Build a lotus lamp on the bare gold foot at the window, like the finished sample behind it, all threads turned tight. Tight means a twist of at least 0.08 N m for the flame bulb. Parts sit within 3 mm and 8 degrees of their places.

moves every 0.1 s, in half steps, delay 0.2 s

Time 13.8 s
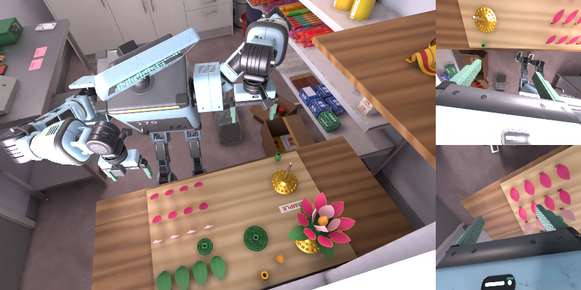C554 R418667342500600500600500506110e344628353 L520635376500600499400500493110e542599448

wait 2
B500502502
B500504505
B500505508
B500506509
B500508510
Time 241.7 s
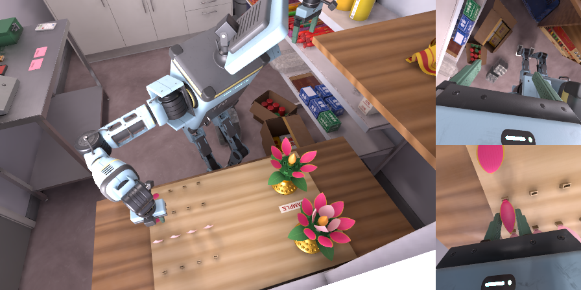C554 R431710318500600500596500526030e376660371 L584635493500600500425500434110e570609564

R500460497
R504458499500504500500
R519448505498516501500
R536440512498534501500
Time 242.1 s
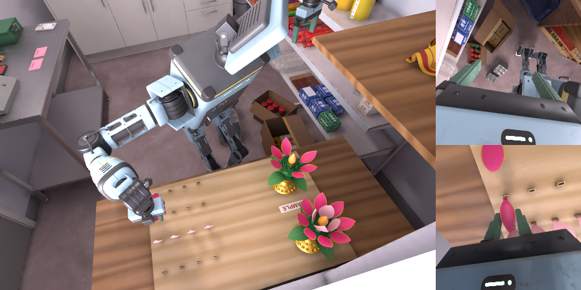C554 R431703317500600500597500526030e377660370 L584635493500600500425500434110e570609564

R560434524500554500500
R579434534499568498500
R587438538497576500500
R588444539498578501500
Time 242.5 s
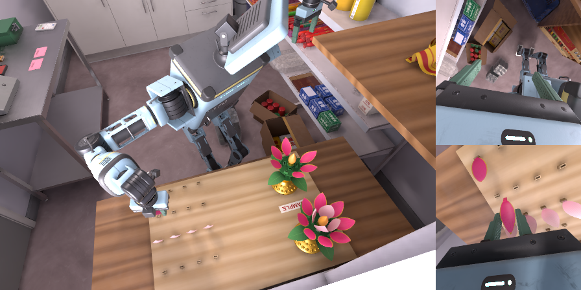C554 R442689321500600499600500495030e383656363 L584635493500600500425500434110e570609564

R588450539500578500500e559466452
R588454539499578498500e564458456
R588456539499578498500e567454459
R589458541500580500500e572450462
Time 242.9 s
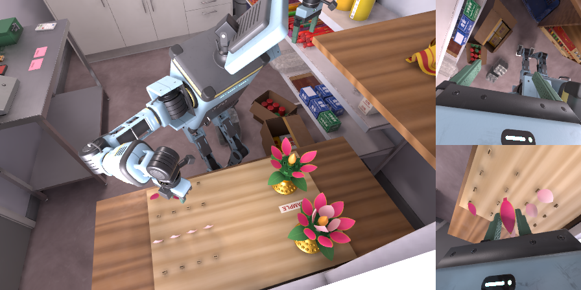C554 R461677329498600498580500441030e396649352 L584635493500600500425500434110e570609564

R591460540500582500500e580448466
R595462542500584500500e587448471
R599462543500586500500e591444478
R602462546498590501500e598444485
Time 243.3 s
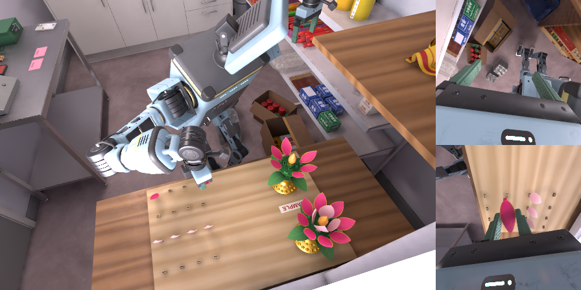C554 R481668338497600499532500405030e414637344 L584635493500600500425500434110e570609564

R603466545500590500500e599444495
R607468547501594502500e601444504
R611470549501596502500e604444514
R614474549500598500500
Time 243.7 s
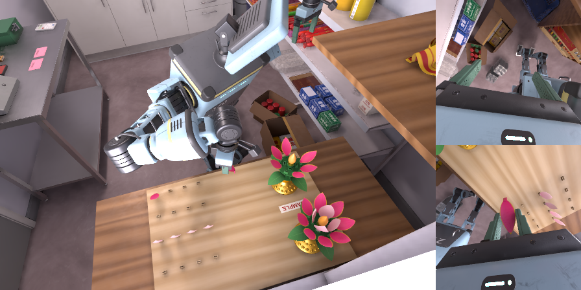C554 R504660348495600502465500406030e436624343 L584635493500600500425500434110e570609564

R615476551500600500500
R614482549502598499500
R619490548502600499500
R619500545502600499500e599470549
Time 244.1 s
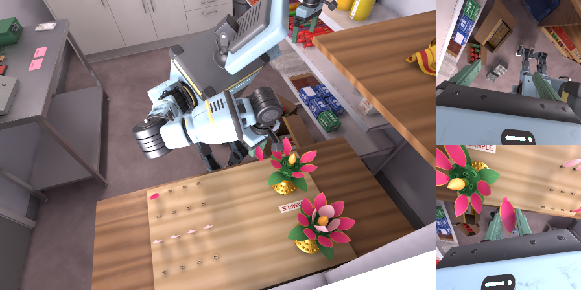C554 R529654359497600506411500455030e459614349 L584635493500600500425500434110e570609564

R618512544502598499500e594478553
R604536534502588499500e582498544
R584564522502572499500
R553570509500550497500
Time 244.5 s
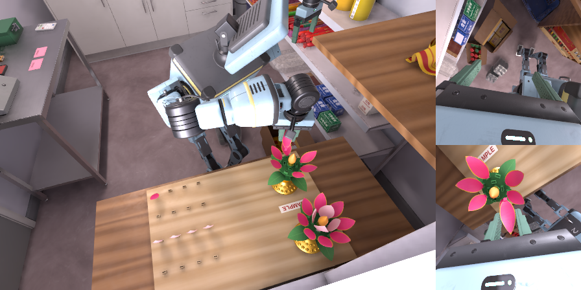C554 R555655369502600508404500527030e480610360 L584635493500600500425500434110e570609564

R522558498500526497500
R502536493500510497500
R498516494
R499504498
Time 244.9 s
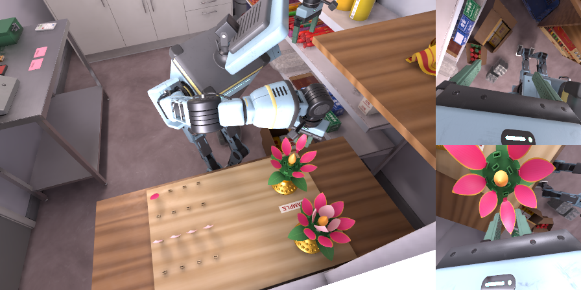C554 R565668371505600507417500556030e486614361 L584635493500600500425500434110e570609564

R500502500500500500500
hold
hold
hold
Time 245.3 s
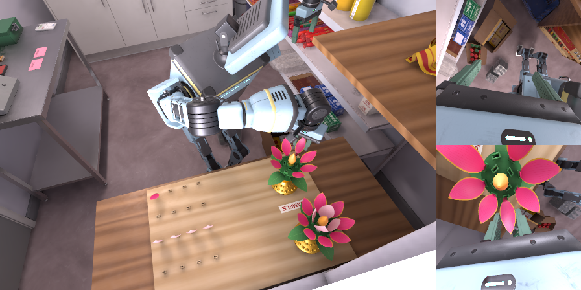C554 R565669371506600507417501556030e485614360 L584635493500600500425500434110e570609564

R498502501501500502500
R498508501
R498510501503500500500
R500510500
R501510502
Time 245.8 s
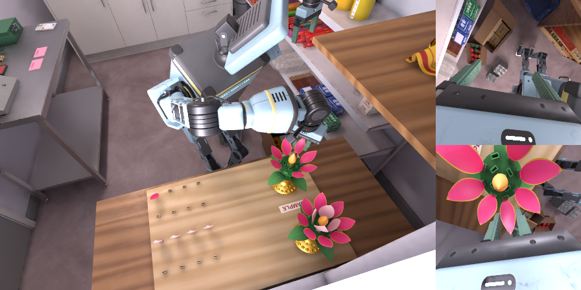C554 R565671371505600508417500556030e485615360 L584635493500600500425500434110e570609564

R503512503
R501512502
R500510500
R499508498
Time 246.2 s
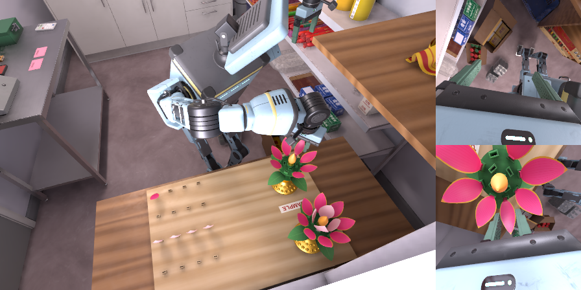C554 R565673371505600509417499556030e486616359 L584635493500600500425500434110e570609564

R499506498
R500506500
R500504500
hold
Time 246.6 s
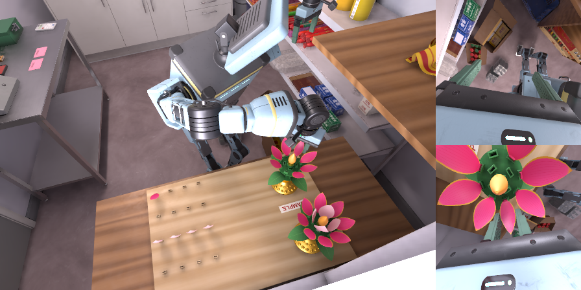C554 R565675371505599509418499557030e486617359 L584635493500600500425500434110e570609564

hold
R500500500500500500511
hold
hold
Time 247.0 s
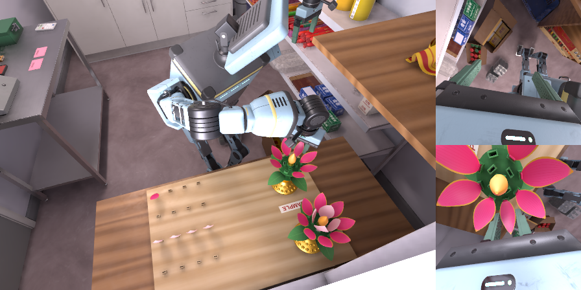C554 R565675371505600509417499556040e486617359 L584635493500600500425500434110e570609564

hold
R499490498
R497474497500498500500
R489460496500490500500
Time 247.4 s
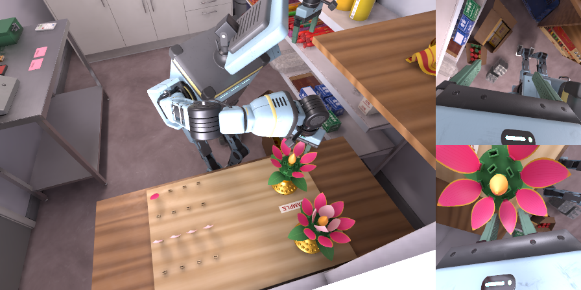C554 R565674371505600509417499556041e486616359 L584635493500600500425500434110e570609564

R474448493500478500500
R446448487498454501500
R410458478498424501500
R384478470498406501500
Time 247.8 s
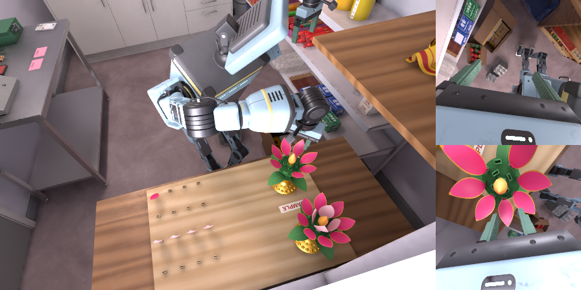C554 R559664369503600509408499540041e480613358 L584635493500600500425500434110e570609564

R371496468497400500500e394512452
R371508470497396500506e391522457
R372516472498396501500e392534461
R374526471498398501500e392544469
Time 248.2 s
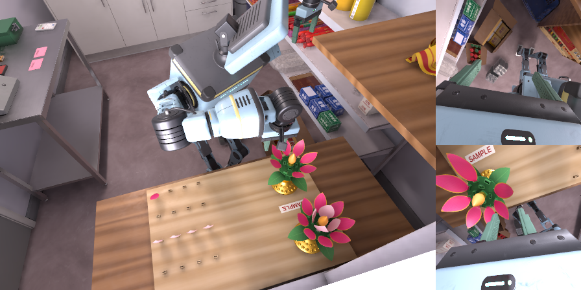C554 R532662363498600507406500467041e458616348 L584635493500600500425500434110e570609564

R377530471497398500500e386550476
R377534471500400500500e385558485
R378534473500400500500e382558497
R382536474500402500500e384560509
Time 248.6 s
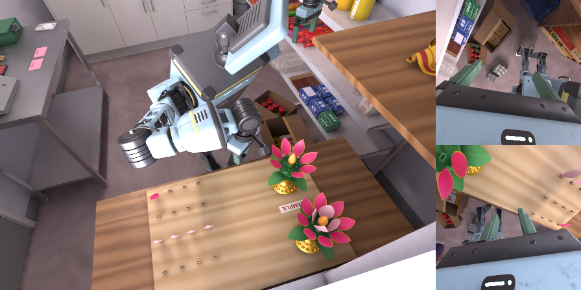C554 R504668357495600502456500410047e433627342 L584635493500600500425500434110e570609564

R386538474500404500500e385562520
R390536475500408500500
R397536478500414500500
R401536479502418499500
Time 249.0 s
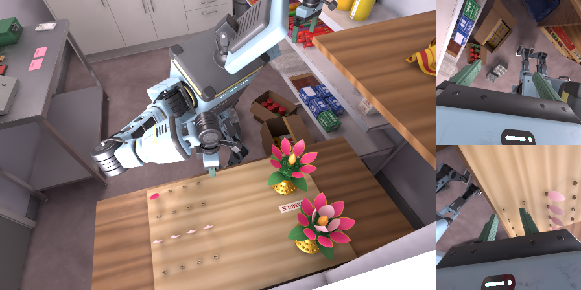C554 R479676351497600498527499404047e407641346 L584635493500600499425500434110e570609564

R407536480503420500500
R410536480501422502500
R411536482501424502500
R414538482501426502500
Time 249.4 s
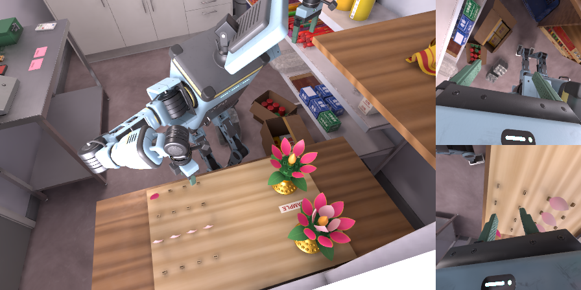C554 R458684347499600498577499436047e386654359 L584635493500600500425500434110e570609564

R417538482501428502500e447550571
R415540484503428500500
R417540482503428500500
R422542483501434502500e464504567
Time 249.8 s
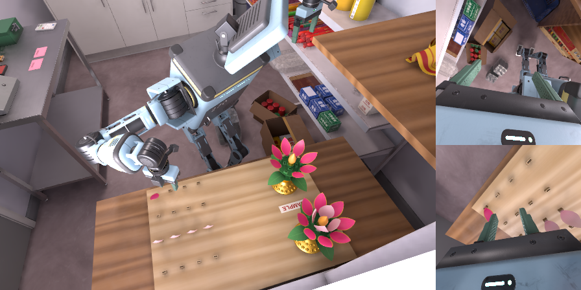C554 R439692343501600499599499486047e374664375 L584635493500600500425500434110e570609564

R443536487501450502500e471486554
R464524493501466502500e480488536
R483512495498482501500e489486519
R494508499e495486507
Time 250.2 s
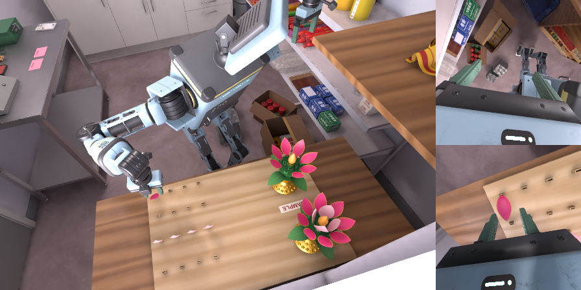C554 R425700340500600500597500524047e368664387 L584635493501600499425500434110e570609564

Re498494501
hold
hold
R501518502502500499500
R501536502
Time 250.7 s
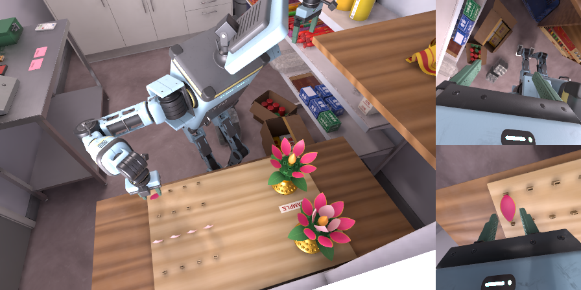C554 R425701340500600500596500526047e367663388 L584635493500600500425500434110e570609564

R500538500
R500532500
R500520503
hold
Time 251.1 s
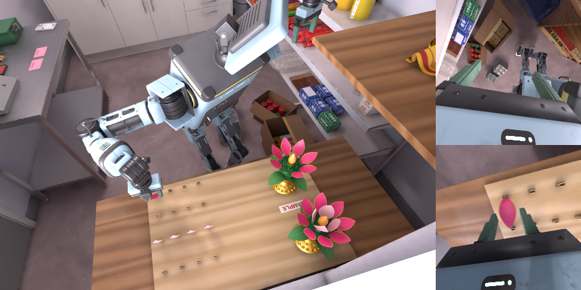C554 R425708340500600500596500526047e366662390 L584635493500600500425500434110e570609564

R500500500
hold
R502500499500500500480
hold
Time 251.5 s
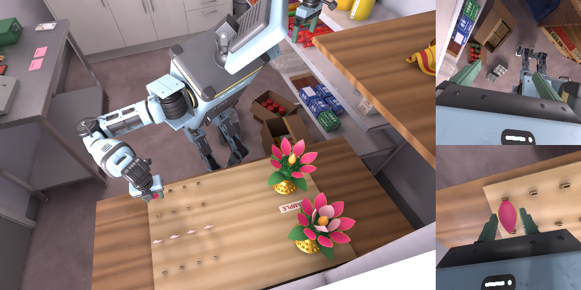C554 R425709341500600500596500526047e366662390 L584635493500600500425500434110e570609564

R500500500
hold
hold
hold
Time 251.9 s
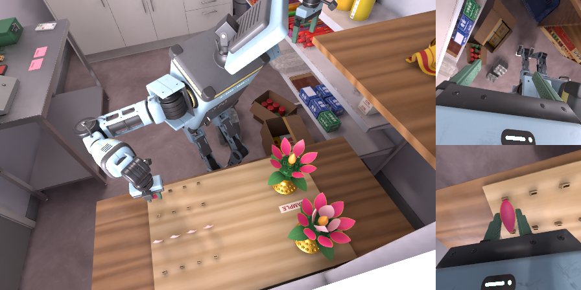C554 R425709340500600500596500526030e366662390 L584635493500600500425500434110e570609564

R499484498
R500468497e502504493
R503460497e503504487
R507460497500502500500e504492486 Le502500499
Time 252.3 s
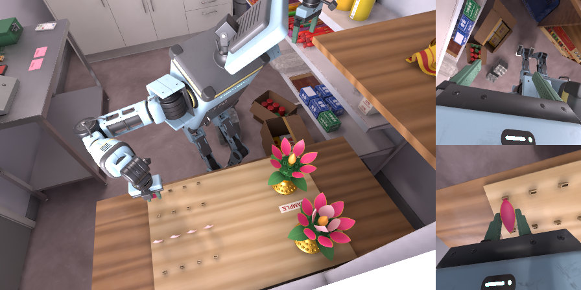C554 R425706340500600500596500526029e367662389 L584635493500600500425500434110e570609564

R526454497500506500500e510478474
R550446498500510500500
R576440498497516500500
R596436497497520500500
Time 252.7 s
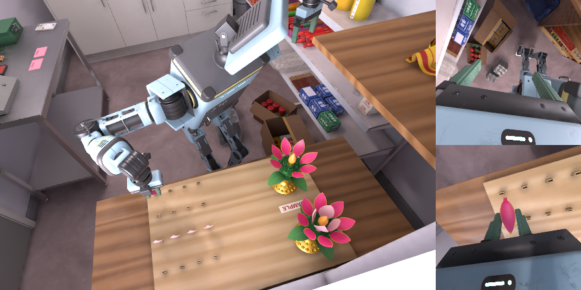C554 R431696340500600500597500522029e369659382 L584635493500600500425500434110e570610563

R607440499497522500500
R612444499499522498500
R612448499499522498500e594472409
R614448501497524500500e603462417
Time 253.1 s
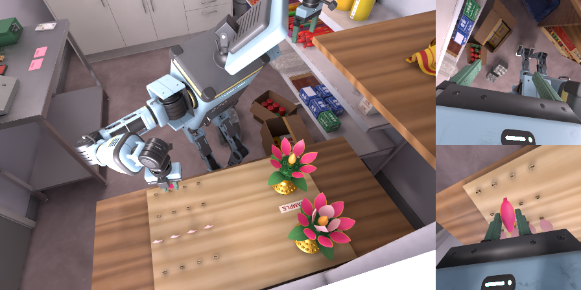C554 R453682339500600498600500507029e384655361 L584635493500600500425500434110e570609563

R615450502497524500500e609460428
R617454501497524500500e613458440
R618458503497524500500e616452453
R618460503497524500500e610436471
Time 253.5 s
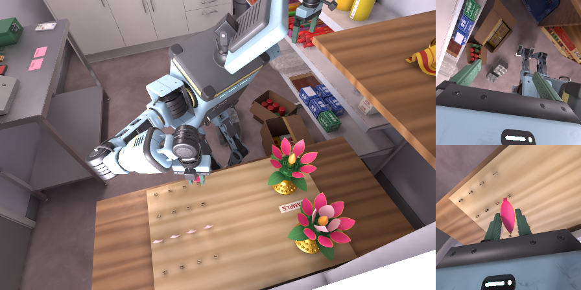C554 R479671339499600496599500488029e408646345 L584636493500600500425500434110e570609564

R618464503497524500500e602426487
R621466503497524500500e611434495
R620472506497524500500e615454500
R620478506497524500500e614454511
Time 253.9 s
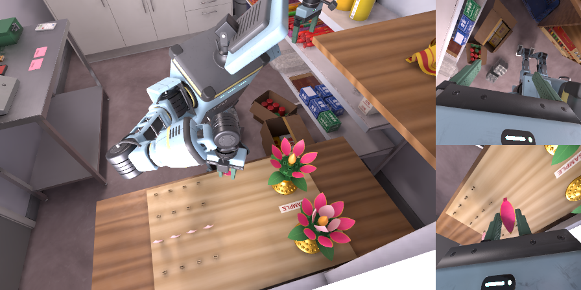C554 R505663340498600494595501470029e434631340 L584635493500600500425500434110e570609564

R623488506497524500500e616454522
R623498509497524500500e617472527
R612520512497522500500e605492526
R594540514499520498500
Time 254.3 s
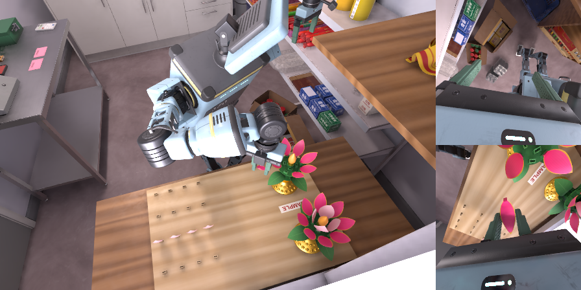C554 R532659341495600493588501453029e460623345 L584635493500600500425500434110e570609564

R560546511499514498500
R529542507
R508524504
R501510502500500500500
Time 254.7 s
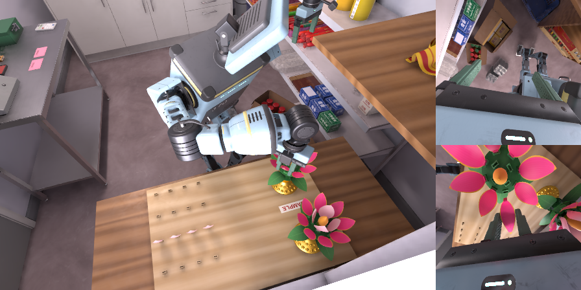C554 R546668344495600493582500443029e473625348 L584635493500600500425500434110e570609564

hold
hold
hold
hold
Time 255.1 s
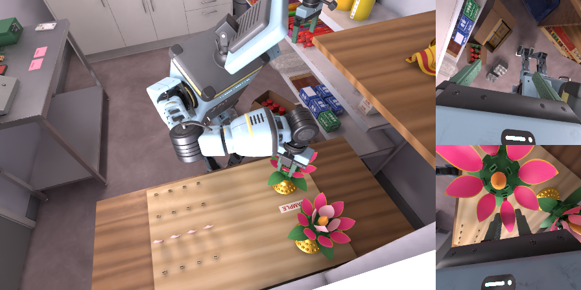C554 R547669344495600493582500443029e474626347 L584635493500600500425500434110e570609564

R501504502
R501508504500502497500
R501510504502502496500
R498510501503502497500
R499510498
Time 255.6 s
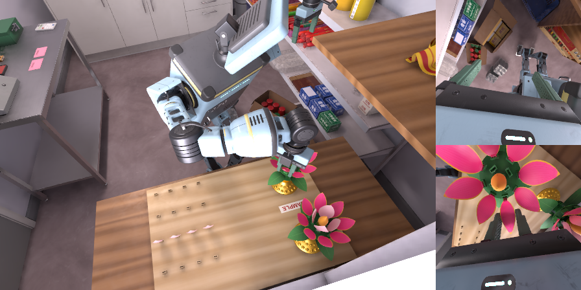C554 R547670345496600493582499443029e473626347 L584635493500600500425500434110e570609564

R497510497
R499510498
R500510500
R500510500
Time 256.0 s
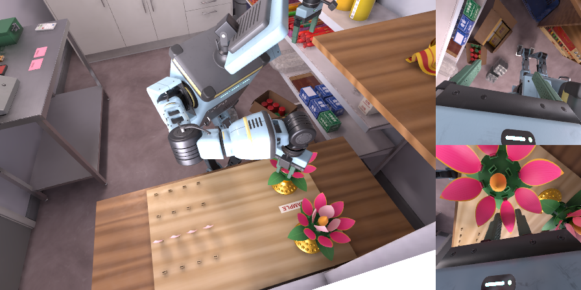C554 R546673345496600494582499442029e472628346 L584635493500600500425500434110e570609564

R500508500
R500506500
R500506500
hold
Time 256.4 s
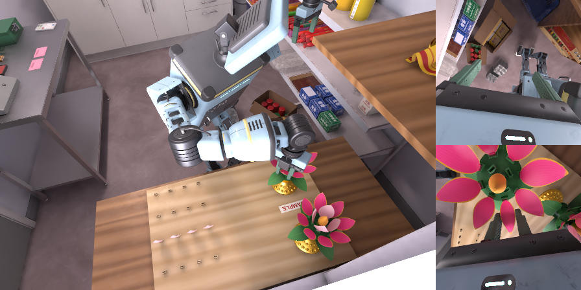C554 R546674345496600494582500442029e472628346 L584635493500600500425500434110e570609564

hold
hold
R500500500500500500511
hold
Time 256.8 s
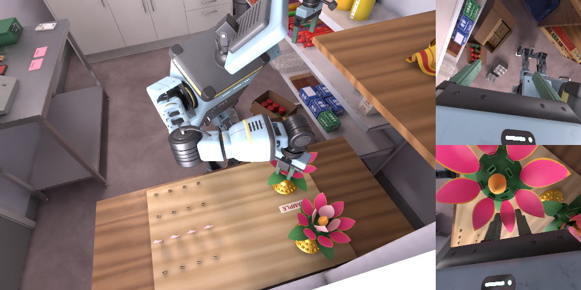C554 R546675345496600494582499442029e472629346 L584635493500600500425500434110e570609564

hold
hold
R501490502
R501476502
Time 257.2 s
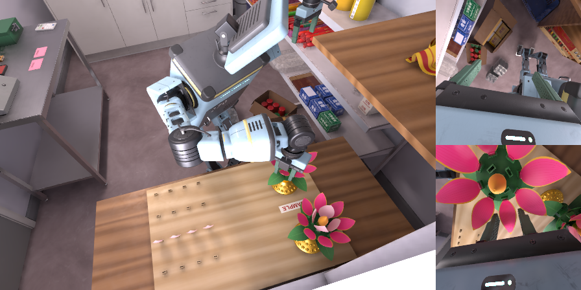C554 R546675345496600494582499442040e472629346 L584635493500600500425500434110e570609564

R492460496500510500500
R476450486500526500500
R449458469498550501500
R420474452497576503500e436480490
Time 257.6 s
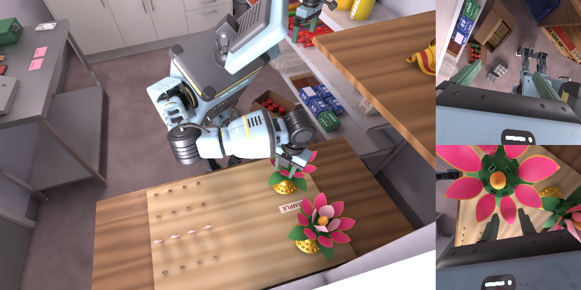C554 R544667343496600494576499435040e471625346 L584635493500600500425500434110e570609564

R401494441498592504507e421490484
R396510438498598504500e417502482
R397524439499598506500
R400532439499598506500
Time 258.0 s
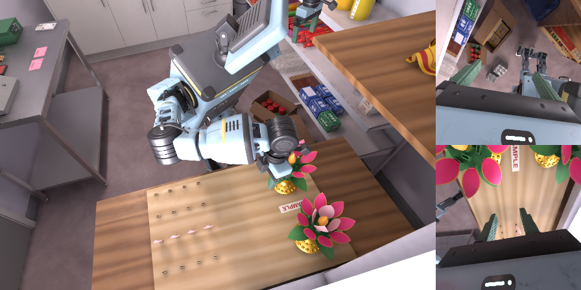C554 R524665332491600497520499402047e454623343 L584635493500600500425500434110e570609564

R401540441501598504500
R401548444501596504500
R406554447503592503500e428530497
R411562451503588503500e430528502
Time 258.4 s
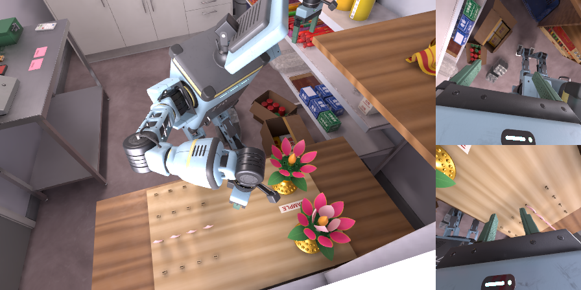C554 R502674319488599507448500414047e436630341 L584635493500600500425500434110e570609564

R419570457503580503500
R431576466504570502500
R451572478503552500500
R474556490500530500500
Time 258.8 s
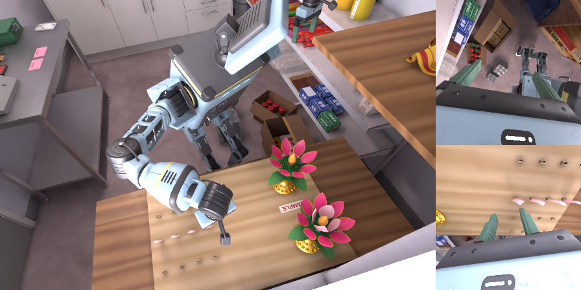C554 R484689309494599516408500460047e422637341 L584635493500600500425500434110e570609564

R490534500498512501500
R497516503
R500504500500500500500
hold
